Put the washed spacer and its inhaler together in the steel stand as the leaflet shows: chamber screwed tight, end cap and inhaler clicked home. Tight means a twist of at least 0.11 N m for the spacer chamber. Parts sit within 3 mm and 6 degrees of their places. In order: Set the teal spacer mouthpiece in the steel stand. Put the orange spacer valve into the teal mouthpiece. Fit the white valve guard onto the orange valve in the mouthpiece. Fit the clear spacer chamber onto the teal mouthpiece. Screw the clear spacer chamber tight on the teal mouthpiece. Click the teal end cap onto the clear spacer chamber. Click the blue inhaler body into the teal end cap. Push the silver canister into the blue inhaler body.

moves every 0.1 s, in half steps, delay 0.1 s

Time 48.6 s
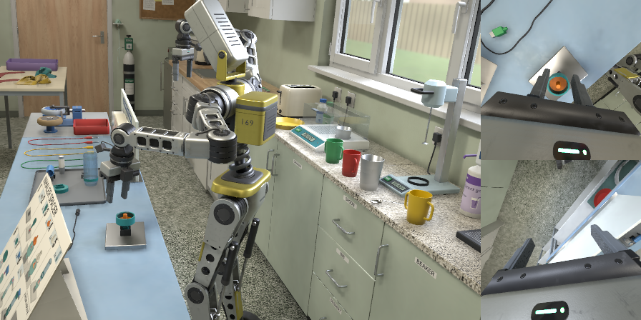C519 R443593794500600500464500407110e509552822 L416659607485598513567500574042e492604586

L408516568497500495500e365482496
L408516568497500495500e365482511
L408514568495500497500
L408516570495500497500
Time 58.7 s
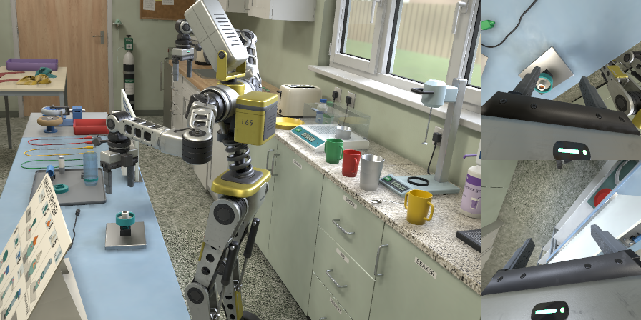C519 R443593794500600500464500407110e509552822 L414655623500600499559500581076e478606584

L451490611502482500500
L449488610502482500500
L448486606500480500500
L448484606500480500500
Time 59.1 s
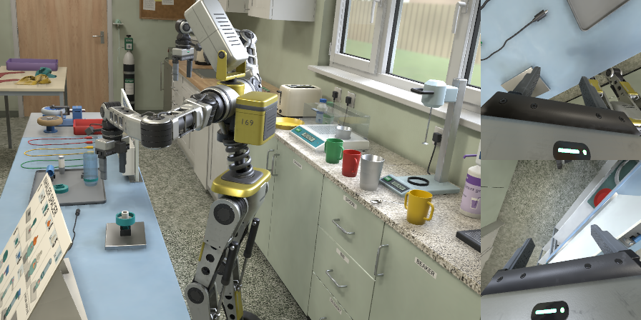C519 R443593794500600500464500407110e509552822 L403653647500600499548501588076e449598588

L447482604502478501500e396460569
L445482602502478501500
L443480603500476502500
L442482605500474500500
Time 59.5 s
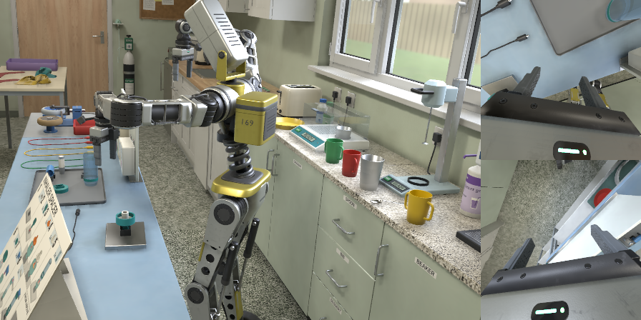C519 R443593794500600500464500407110e509552822 L391649670500600500532500595076e425589603

L438484606500470500500
L437490604500466502500
L439500595502464501500e455488600
L445508584502464501500
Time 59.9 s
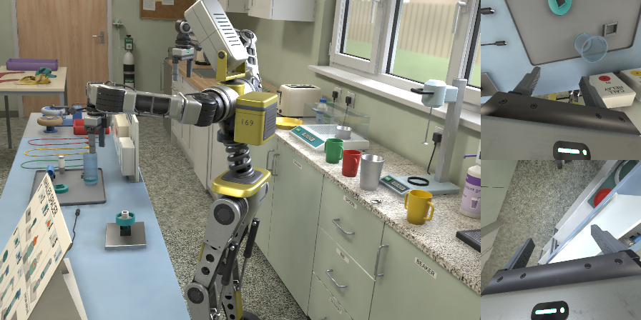C519 R443593794500600500464500407110e509552822 L377646693500600499508501600076e409585626

L456512564500468502500
L467516543500476500500
L479514524500488500500
L490508511500496502500
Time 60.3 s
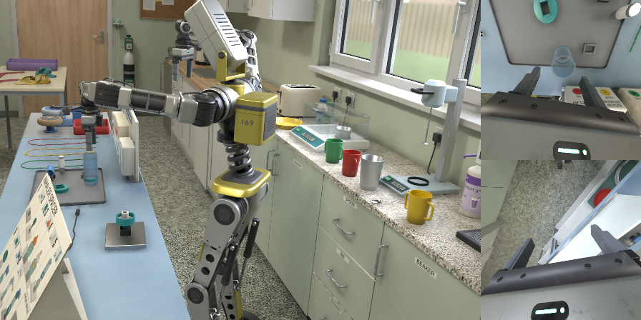C519 R443593794500600500464500407110e509552821 L368649706501600500487500599076e403585643

hold
hold
hold
hold
hold
